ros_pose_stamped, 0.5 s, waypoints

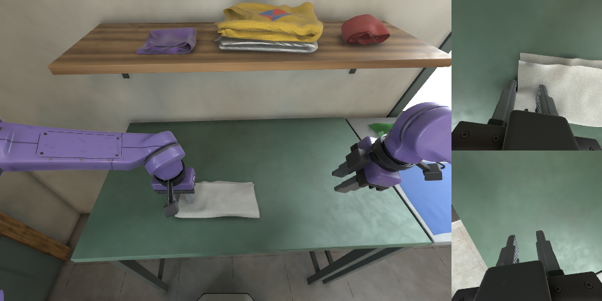R 395 -282 112, 20 18 -96, 97 -14 18, 30. L 404 120 14, 7 -5 -100, -2 -100 5, 33. Base. Head 0 48. Camera 128 0 518, 67 0 -74, 0 -100 0
right_pose: {position: {x: 0.3955, y: -0.2815, z: 0.1123}, orientation: {x: -0.744, y: -0.654, z: -0.135, w: 0.000}}
right_gripper: {position: 0.0300}
left_pose: {position: {x: 0.4036, y: 0.1197, z: 0.0142}, orientation: {x: 0.999, y: -0.008, z: 0.035, w: 0.023}}
left_gripper: {position: 0.0326}
base: {forward: 0.0000, left: 0.0000, turn_left: 0.000}
head: {pan: 0.000, tilt: 0.837}

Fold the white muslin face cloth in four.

right_pose: {position: {x: 0.3959, y: -0.2819, z: 0.1119}, orientation: {x: -0.744, y: -0.654, z: -0.135, w: 0.001}}
left_pose: {position: {x: 0.4035, y: 0.1040, z: 0.0129}, orientation: {x: 0.998, y: -0.008, z: 0.034, w: 0.054}}
left_gripper: {position: 0.0071}
